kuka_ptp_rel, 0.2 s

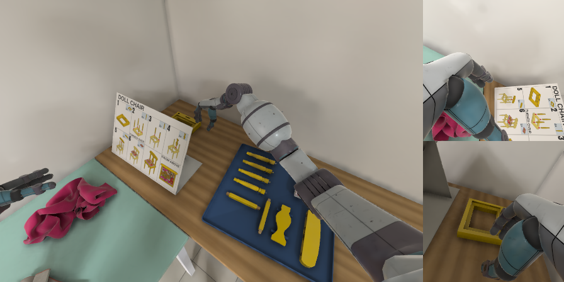R joints 59 23 -27 81 56 -68 -7, 838 -113 105, -5 26 -96, 85 53 10, 55, tips 21 21 153, 30 95 155, 6 97 154. L joints 1 27 32 126 64 -56 76, 558 420 213, 58 -79 -22, -68 -61 41, 119, tips 21 13 152, 30 -130 154, 6 -130 154. Torso joints 497. Base. Head -12 47. Camera 183 -16 684, 67 -14 -73, -20 -98 0

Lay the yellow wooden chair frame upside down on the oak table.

R: PTP_REL {A1 5.69, A2 -3.83, A3 -5.39, A4 -7.56, A5 -2.69, A6 -0.31, A7 -7.08}
R: GRIP(56.6)
